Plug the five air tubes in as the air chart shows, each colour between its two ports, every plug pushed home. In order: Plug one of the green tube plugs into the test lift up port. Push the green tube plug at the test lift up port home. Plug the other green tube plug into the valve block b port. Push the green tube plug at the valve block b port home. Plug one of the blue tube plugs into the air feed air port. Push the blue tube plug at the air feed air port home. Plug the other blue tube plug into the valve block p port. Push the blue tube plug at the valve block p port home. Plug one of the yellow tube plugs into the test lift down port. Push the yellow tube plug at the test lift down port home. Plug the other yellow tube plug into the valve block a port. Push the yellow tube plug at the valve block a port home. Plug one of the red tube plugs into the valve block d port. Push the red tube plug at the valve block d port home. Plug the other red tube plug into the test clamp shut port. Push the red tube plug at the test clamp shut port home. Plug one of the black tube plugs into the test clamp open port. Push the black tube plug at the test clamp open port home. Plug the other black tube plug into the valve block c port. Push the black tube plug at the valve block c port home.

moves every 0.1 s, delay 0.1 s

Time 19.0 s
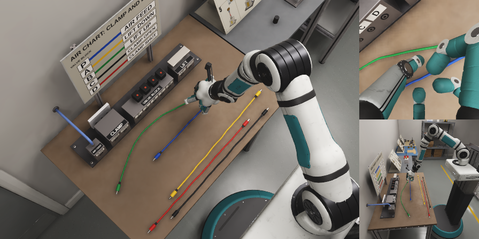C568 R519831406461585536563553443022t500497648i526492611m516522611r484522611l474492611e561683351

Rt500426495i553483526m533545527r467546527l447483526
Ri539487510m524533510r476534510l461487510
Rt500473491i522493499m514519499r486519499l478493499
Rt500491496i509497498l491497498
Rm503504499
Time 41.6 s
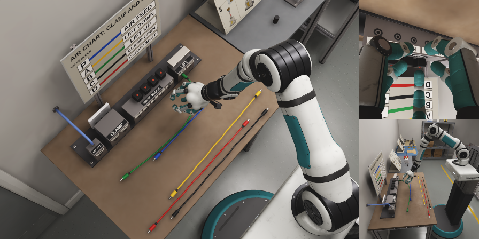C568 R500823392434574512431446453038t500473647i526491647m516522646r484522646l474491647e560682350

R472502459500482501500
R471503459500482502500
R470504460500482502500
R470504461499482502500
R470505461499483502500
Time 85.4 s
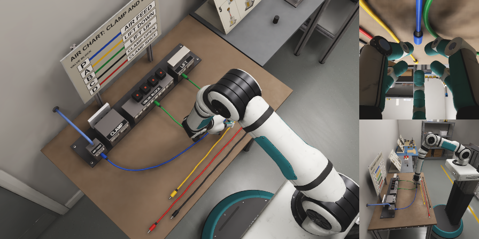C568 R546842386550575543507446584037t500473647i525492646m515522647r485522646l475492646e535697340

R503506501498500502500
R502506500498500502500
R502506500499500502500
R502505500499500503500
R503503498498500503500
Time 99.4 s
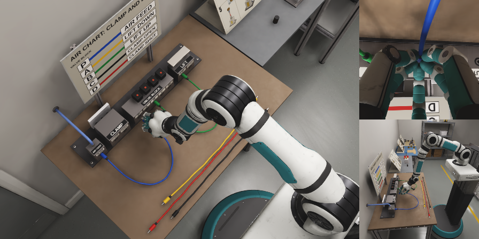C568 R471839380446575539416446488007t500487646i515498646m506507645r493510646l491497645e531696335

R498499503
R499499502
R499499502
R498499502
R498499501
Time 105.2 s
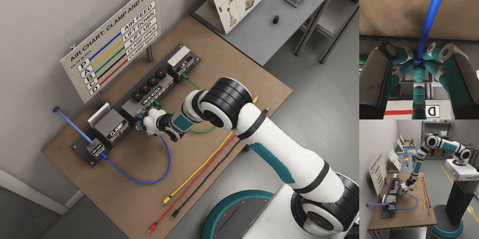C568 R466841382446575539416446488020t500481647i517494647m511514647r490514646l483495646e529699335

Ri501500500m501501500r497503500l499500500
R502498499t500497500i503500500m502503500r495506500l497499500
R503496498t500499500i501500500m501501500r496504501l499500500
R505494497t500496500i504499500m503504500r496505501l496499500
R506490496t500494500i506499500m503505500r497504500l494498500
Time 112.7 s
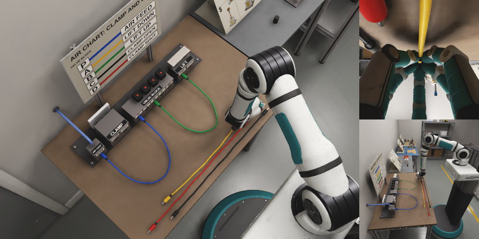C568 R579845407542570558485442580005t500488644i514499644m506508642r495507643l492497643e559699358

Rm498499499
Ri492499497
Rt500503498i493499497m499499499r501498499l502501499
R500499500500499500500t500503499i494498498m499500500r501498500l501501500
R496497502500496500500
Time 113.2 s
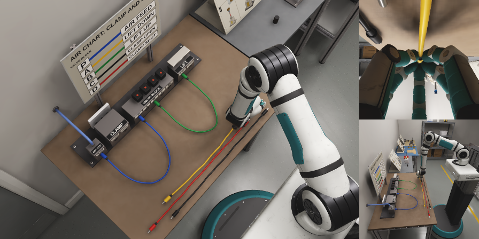C568 R579843407542570558485442580008t500487646i515499646m507509644r494509644l491497644e559699358

R492496504500493500500t500503499r501498499
R488495506500489500500
R485495507500486501500
R483496508499484501500r501498499
R481496509499482500500
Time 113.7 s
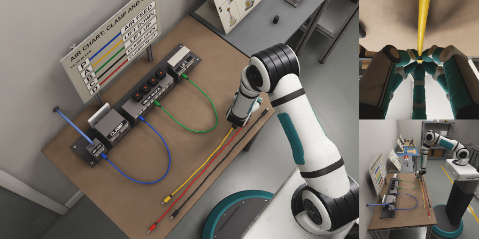C568 R573842410532570564472442577009t500486646i516498646m507510644r494509645l490496645e559697357

R481496510499481500500
R481497510499481501500
R481498509499481501500t500504498i492499497m498498499r502497498l503502498
R481498509500482501500t500505497i491499496m498497498r503496497l504502497
R481497509500482501500t500506497i490500496m497496498r503495497l506502497
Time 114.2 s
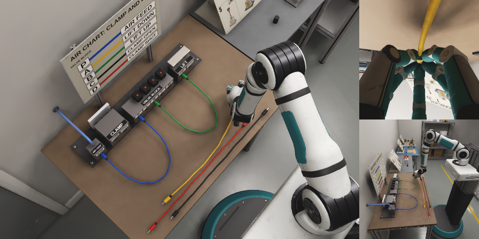C568 R562840415508571570448444564009t500487646i516498646m507510644r494509645l490496645e563695358

R481498509499481500500t500507497i489500495m496495497r504494497l506503497
R481498510499481500500t500507496i488500494m496494496r504493496l507503496
R481498511499481500500t500508496i488500494m495494496r505493496l508503496
R481498510499481500500i487500494r505493495l508503495
R481498510499481500500
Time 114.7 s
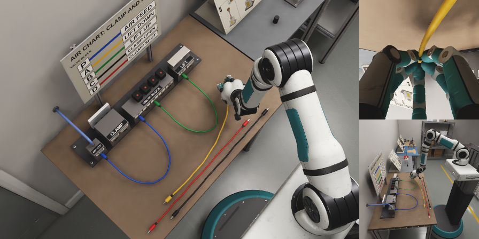C568 R550840421484572567429444543006t500488646i515499646m507508644r495508644l492497644e567695360

R480498510499481500500
R480498511499481500500
R480498512499482501500
R479499512500482501500
R478499512500481500500
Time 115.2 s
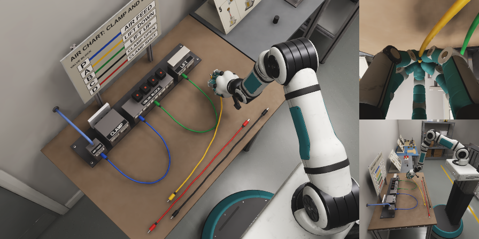C568 R538839427462574556418445517006t500488646i514499646m506508644r495508644l492497644e571696362

R479499512499482500500
R481499512499485500500
R484499511500488500500
R488499508500491500500t500505497i491499496m498497498r503496498l504502498
R491499506500494500500t500503499i494498498m499500500r501498500l501501500
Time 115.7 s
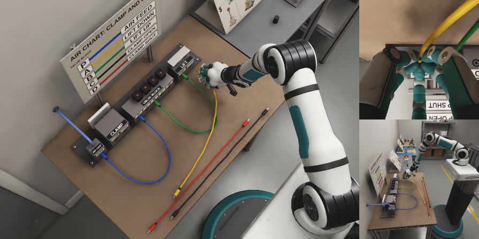C568 R526840434447574542417446491006t500487646i514499646m506508644r495508644l492497644e572702364

hold
R499499500t500504498
hold
Rt500504498
hold
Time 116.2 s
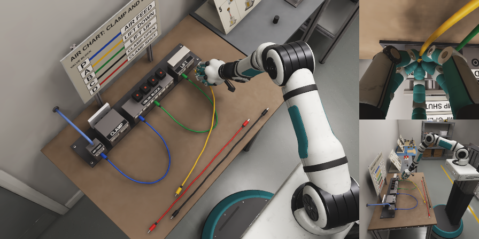C568 R524840436446574540417446488008t500487647i515499647m507509645r494509646l491496645e572703364

R500499499
R497498502
R494498504
R494498504
R496498503
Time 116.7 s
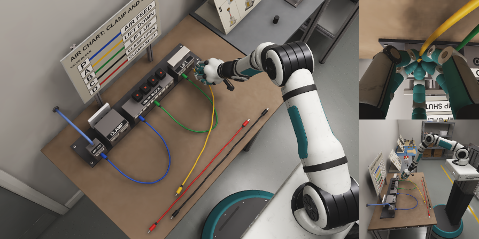C568 R523839437446574540417446488008t500486647i515499647m507509645r494509646l491496645e571704364

R497498502
R497499501
R498499501
R498499501
R498499502
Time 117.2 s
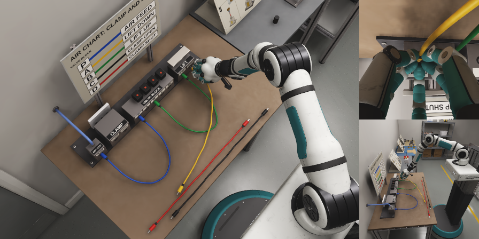C568 R521839438446574540417446488008t500486647i515499647m507509645r494509646l491496645e570705364

R497500502
R496500502
R496499502
hold
hold
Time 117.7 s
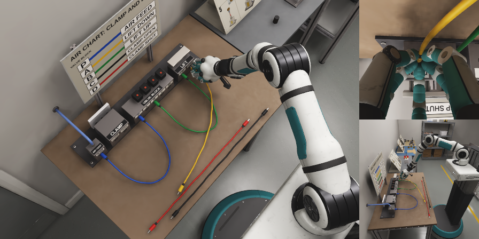C568 R520840439446574540417446488008t500486647i515498647m507509645r494509646l491496645e569706364

hold
R498499501
R497499502
R496498503
hold
Rt500502498i497498498m501501500r499500499l499501499
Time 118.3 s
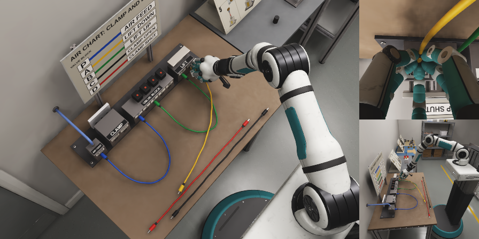C568 R519840440446575539417446488009t500486647i515498647m507509645r494509646l491496645e569706364

R499498501t500496499i502497499m504505501r496505500l492498500
R500498500t500493500i506496500m506508502r493509501l488497501
R500499499t500493500i506496500m505508502
R501501497t500494500i506496500m503505501
R501503496t500499500i501498500m500501500r500501500l499500501
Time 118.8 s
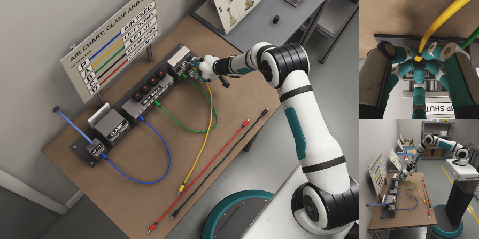C568 R519840440446574540417446488024t500480647i519495646m512516646r489516646l482494646e569706364

R501503496t500502500i499500500m499499500
R501502498i497501500r501499500
Ri498501500
hold
Rt500502500m499498500r501499500l502501500
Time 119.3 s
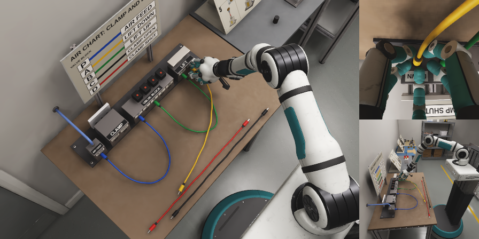C568 R519841439446574540417446488025t500480647i519494646m512516647r488517647l481494647e569707365

Rt500505500i496502500m497496500r503496500l505502500
Rm497496500l505502500
Rt500505500i496502500m497495500r503496500l506502500
Rt500501500i495501500r502496500
Rt500505497i492502496m495494496r504494496l508502496
R500499499t500511495i485504492m491489492r508488492l514504492
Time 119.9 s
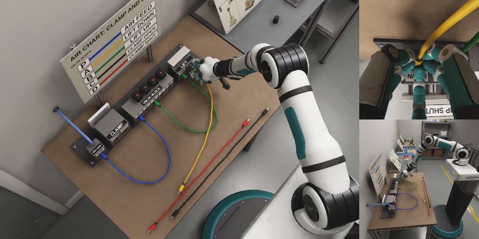C568 R519841439446574540417446488015t500484647i517495647m509511647r491513647l486496647e569707365

Rt500515492i481506488m489486489r512484488l518506488
Rr511485489
R499500499m492488491
R498500500
R496499502
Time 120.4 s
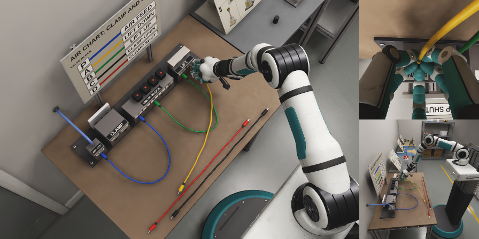C568 R519841439446574540417445488008t500486646i514499646m505508644r493510645l490497645e569707364

R494499503i483502490
R493498505
R492498506t500509495i489500494m495494495r506492494l509504494
R492499506t500507497i492499497m497497498r503495497l505503497
R493499505t500508496i491500495m497496497r504495496l506503496
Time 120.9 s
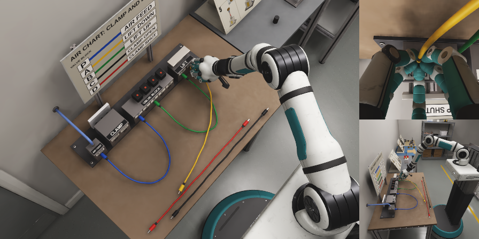C568 R518840440446574540417446489007t500485647i514499646m505507644r494509645l491496645e568707364

R494499503i489501495m496495497r505494496l507504496
R494500503t500511494i488502493m495495496r506493495l508504495
Ri486502493m494494495r506492494l509505494
Rt500512493i485502491m494493494r507491493l510505493
Rt500511494i486502493m494494495r506492494l509505494
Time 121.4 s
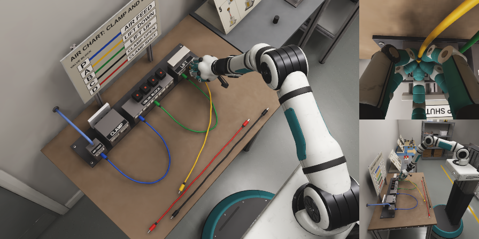C568 R518841441446575540417446489007t500485647i514498646m505506643r494508644l491495645e568708364

Rt500507497i492500497m498499499r503497498l504503498
hold
R496500501
R498500500t500509496i491501495m497497498r504496497l505504497
R500500499t500510495i490501494m496496497r505494496l507504495
R501500497i489501494
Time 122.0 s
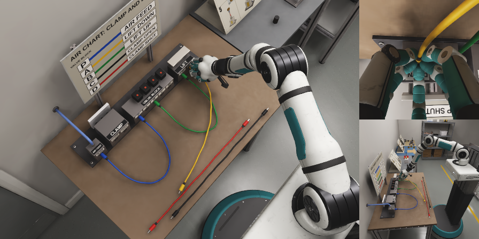C568 R518841440446574540417446488008t500485647i514498646m506506644r493509645l491495645e568708364

Rt500507496i492500496m497498498r503496497l504503497
Rt500503498i497498499m501503501r500501500l499501500
R500499498t500497500i503496501m505508503r496506502l492499502
Rt500496500i504495501m506508503l491498502
Ri504495501l491498502
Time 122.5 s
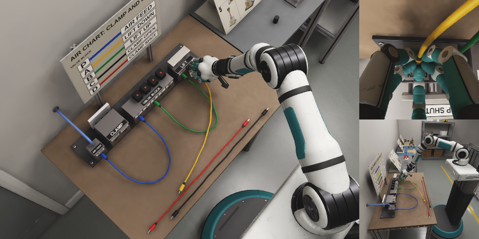C568 R518841440446574540417446488017t500482647i516496646m509512646r491513646l485495646e568707364

R501499498t500497499r498503500l496499500
Rt500499499i501499500r498503500l499500500
Ri501500500m501501500r498503500
R501497499t500497500i503499499m502503499r496505500l497499500
R502496497t500498500i502500500m501502500r497505501l498499500
